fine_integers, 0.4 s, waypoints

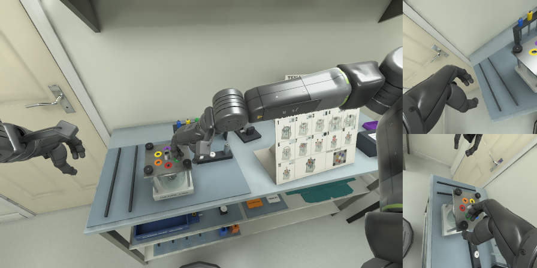R 399 -45 1016, 0 0 -100, 58 81 0, 32, tips 15 23 124, 23 70 126, 6 71 125, -10 40 66, -22 39 59. L 415 253 1056, 0 0 -100, -100 -8 -1, 40, tips 15 -19 124, 24 -74 126, 6 -74 125, -10 -40 66, -21 -39 59. Base. Head -13 41. Camera 88 -17 1405, 71 -16 -68, -22 -98 1
39856,-4481,101633,9543,29885,9,3234,1503,2322,12417,2349,7032,12562,599,7081,12533,-959,4000,6558,-2160,3937,5921,41485,25322,105570,-23056,21248,-12,3981,1455,-1935,12400,2354,-7407,12563,634,-7426,12536,-1016,-4002,6595,-2100,-3934,5927,0,0,0,-2196,7210

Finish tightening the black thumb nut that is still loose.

39792,-4356,99440,9434,29962,-31,3275,1541,2296,12428,2352,7055,12566,596,7104,12540,-962,4017,6555,-2149,3946,5925,41523,25321,105566,-23054,21247,-14,3969,1466,-1913,12401,2351,-7412,12561,632,-7431,12532,-1026,-4043,6553,-2075,-3943,5918,10,9,-3,-2174,7206
